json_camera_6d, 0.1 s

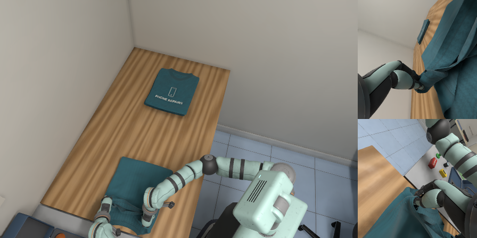R -133 445 1109, -5 26 96, -40 88 -26, 0, tips 15 43 104, 18 54 105, 4 45 106. L -337 387 1135, -37 21 90, -17 94 -29, 0, tips 12 -35 106, 20 -43 106, 3 -43 107. Base. Camera 2061, 5 -55 -83
{"right": {"position": [-0.133, 0.445, 1.109], "rotation": [0.915, 0.399, -0.057, -0.400, 0.879, -0.260], "gripper": 0.000, "thumb": [0.015, 0.043, 0.104], "index": [0.018, 0.054, 0.105], "middle": [0.004, 0.045, 0.106]}, "left": {"position": [-0.337, 0.387, 1.135], "rotation": [0.911, 0.265, 0.315, -0.174, 0.942, -0.288], "gripper": 0.000, "thumb": [0.012, -0.035, 0.106], "index": [0.020, -0.043, 0.106], "middle": [0.003, -0.043, 0.107]}, "base": [0.000, 0.000, 0.000]}

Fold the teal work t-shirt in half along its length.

{"right": {"position": [-0.137, 0.464, 1.118], "rotation": [0.916, 0.399, -0.051, -0.399, 0.886, -0.235], "gripper": 0.000, "thumb": [0.016, 0.066, 0.091], "index": [0.017, 0.038, 0.099], "middle": [0.004, 0.035, 0.101]}, "left": {"position": [-0.341, 0.404, 1.146], "rotation": [0.915, 0.255, 0.313, -0.173, 0.948, -0.266], "gripper": 0.000, "thumb": [0.014, -0.054, 0.099], "index": [0.017, -0.033, 0.102], "middle": [0.004, -0.035, 0.103]}, "base": [0.000, 0.000, 0.000]}
